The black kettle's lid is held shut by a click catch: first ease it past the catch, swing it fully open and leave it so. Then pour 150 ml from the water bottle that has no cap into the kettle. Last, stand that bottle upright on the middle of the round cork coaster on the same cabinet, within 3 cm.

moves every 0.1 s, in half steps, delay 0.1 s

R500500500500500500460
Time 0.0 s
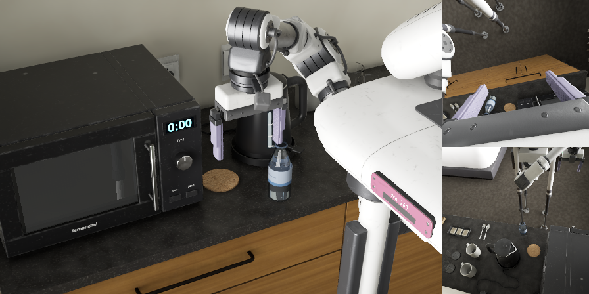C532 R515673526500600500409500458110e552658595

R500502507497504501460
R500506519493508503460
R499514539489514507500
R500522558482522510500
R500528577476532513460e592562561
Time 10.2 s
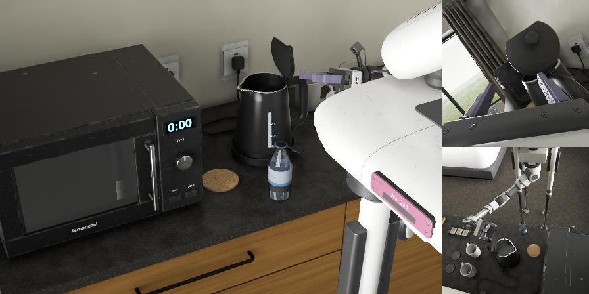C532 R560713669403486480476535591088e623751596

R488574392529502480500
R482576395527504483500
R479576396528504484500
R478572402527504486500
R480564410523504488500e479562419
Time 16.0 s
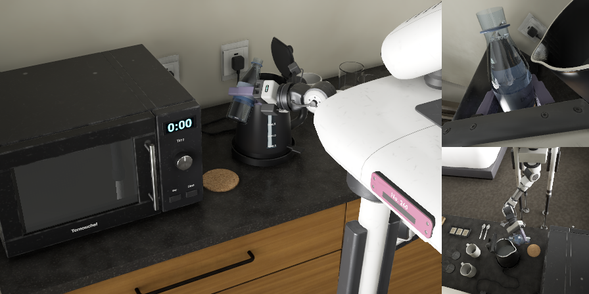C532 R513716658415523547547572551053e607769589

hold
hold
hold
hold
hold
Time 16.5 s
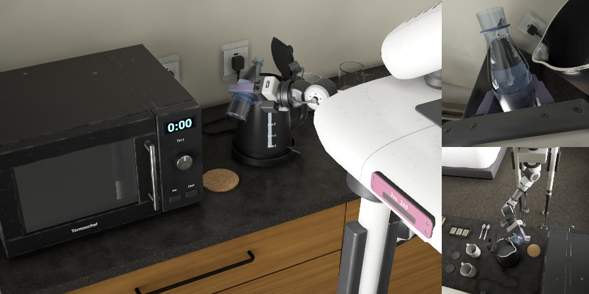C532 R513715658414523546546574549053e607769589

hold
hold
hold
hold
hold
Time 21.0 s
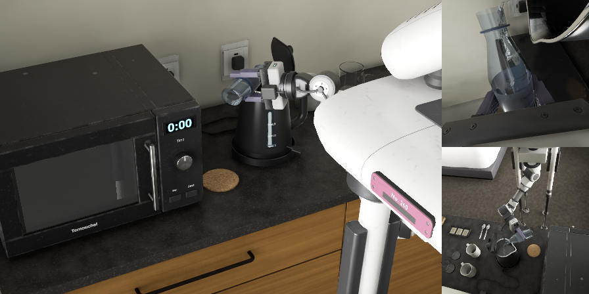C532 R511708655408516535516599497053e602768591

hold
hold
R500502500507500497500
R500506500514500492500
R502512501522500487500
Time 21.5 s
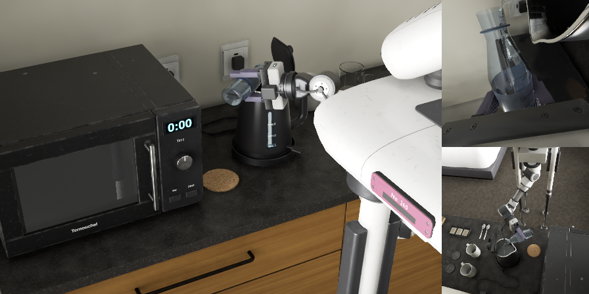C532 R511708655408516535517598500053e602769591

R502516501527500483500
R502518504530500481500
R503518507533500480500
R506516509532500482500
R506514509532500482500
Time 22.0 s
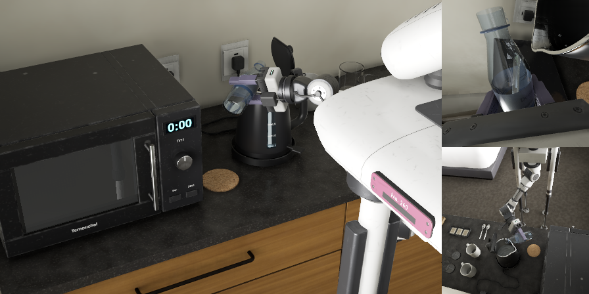C532 R512712656411520540532592525053e604769590

R506510509532500482500e517496499
R503510507533500480500
R501512503533500480500
R500514500532500482500
R501518498532500482500
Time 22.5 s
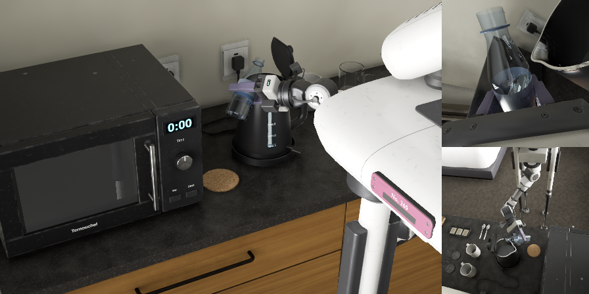C532 R513716658414522546546574549053e608769589

R499520497533500480500
R496524495533500480500
R492524490533502480500
R480530476530504481500
R469534462530504481500
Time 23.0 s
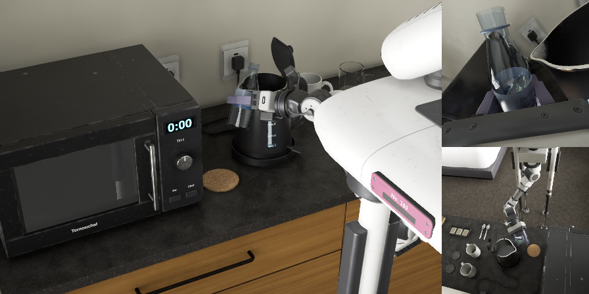C532 R512722656418522553557547567053e608774584

R458540453530502481500
R454542453530500481500
R457544460529494483500
R464546471527488486500
R472550488523484488500e510516469
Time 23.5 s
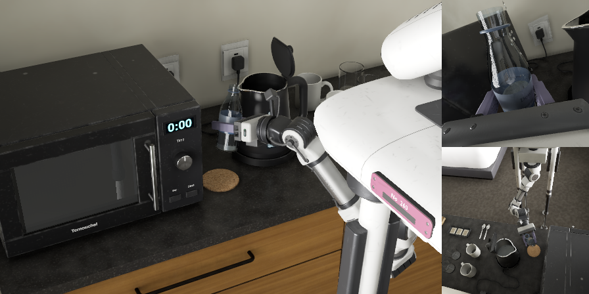C532 R502731646422520559562520576053e603781576

R480554497521482489500e517510475
R487556502517484492500e519508476
R492556502512488496500
R495548501507492497500
R497538501
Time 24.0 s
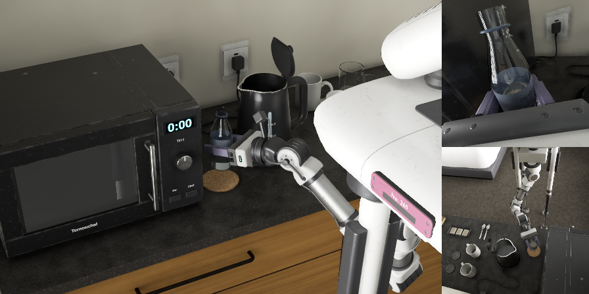C532 R497747645415516551551501586053e606786567

R500522500
R500508500
hold
hold
hold
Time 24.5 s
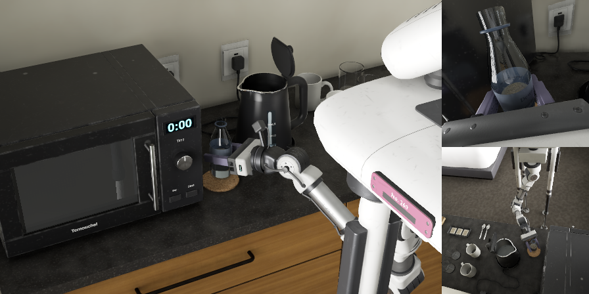C532 R497751645415517550551500586053e606787565

R500504500
R500508500
R500510500
R502510501
R502510501
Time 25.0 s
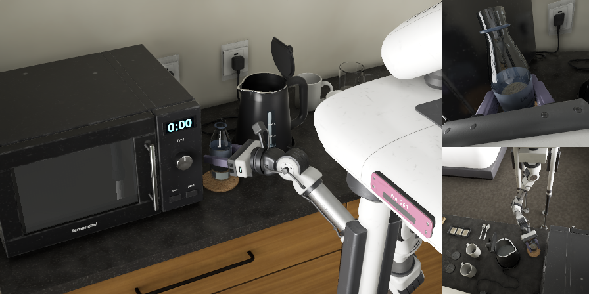C532 R497752645415517550551500586053e606787564

R500510500
R500510500
R500510500
R500500500
hold
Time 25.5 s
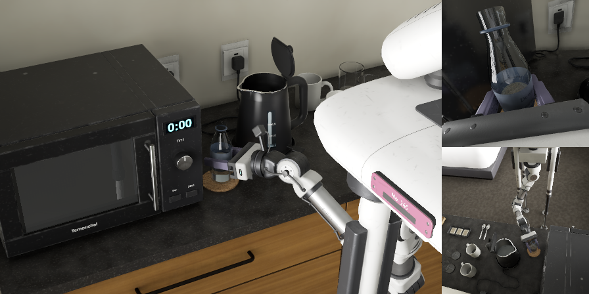C532 R497754645415516550551500586053e606788563

hold
hold
hold
hold
R500500500500500500535
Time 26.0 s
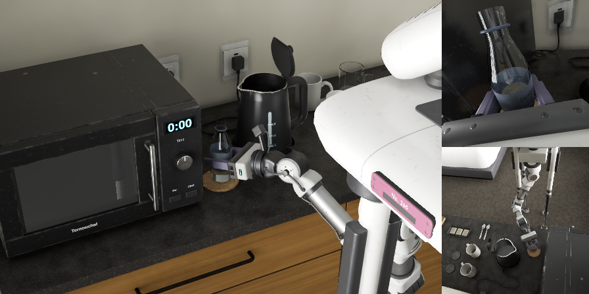C532 R497754645415517550551500586053e606788563

hold
hold
hold
hold
hold
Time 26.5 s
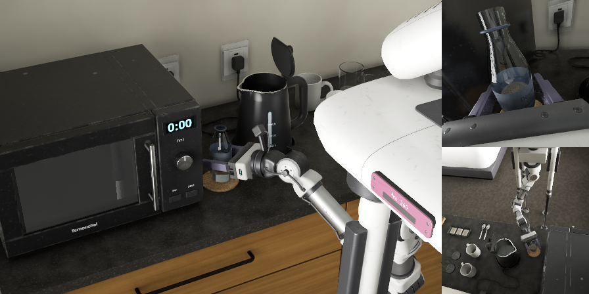C532 R497754645415517550551500586084e606788563

hold
hold
hold
hold
R510498495
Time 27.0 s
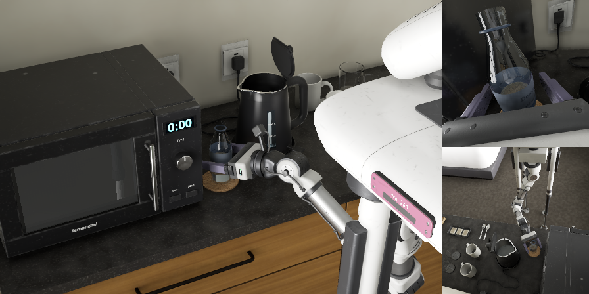C532 R497754645415517550551500586088e606788563

R523494486
R542488474
R556482466
R566472461
R570462458e525506459
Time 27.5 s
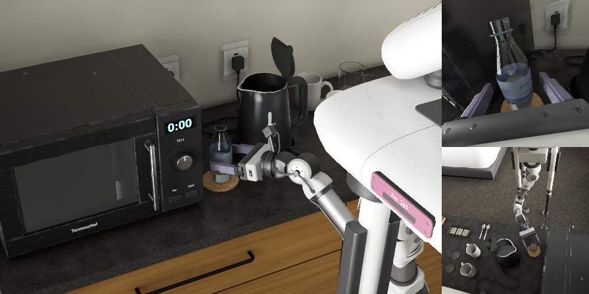C532 R506751639415516550551500586088e608791553

R562460463e527500474
R548464471e524496487
R525478482
R510490492
hold
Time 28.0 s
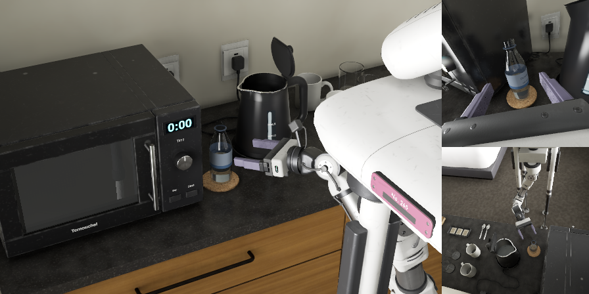C532 R518743632415517550551500586088e613791549

hold
hold
hold
hold
hold
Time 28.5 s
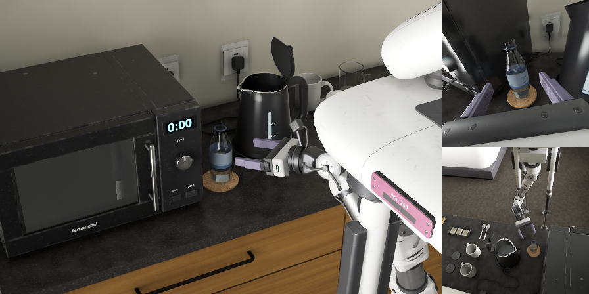C532 R518743632415517550551500586088e613791549

hold
hold
hold
hold
hold
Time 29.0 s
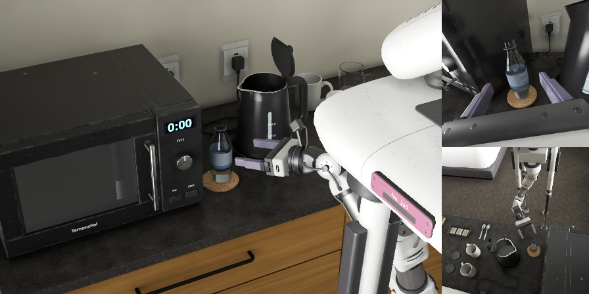C532 R518743632415517550551500586088e613791549

hold
hold
hold
hold
hold
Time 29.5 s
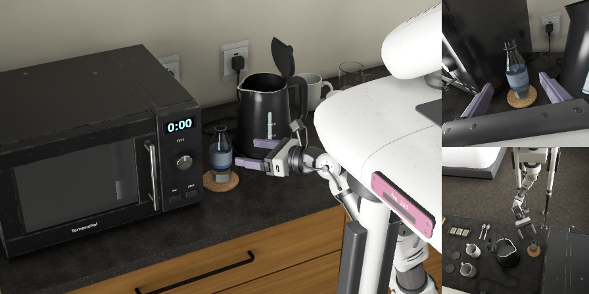C532 R518743632415517550551500586088e613791549

done
